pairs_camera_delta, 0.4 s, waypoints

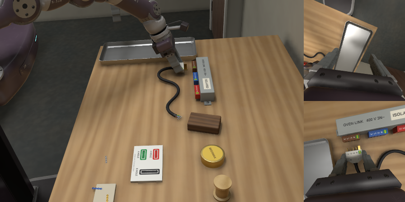R 94 -131 1152, 47 71 52, -4 61 -79, 47. L -132 -329 1186, 9 78 62, -12 -61 78, 94. Camera 1453, -9 -78 -62

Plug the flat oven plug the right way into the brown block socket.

R: position x=+4 y=+1 z=-1 rotation rx=+0.2 ry=+0.3 rz=+0.0 grip=-10 | L: position x=+0 y=+0 z=+0
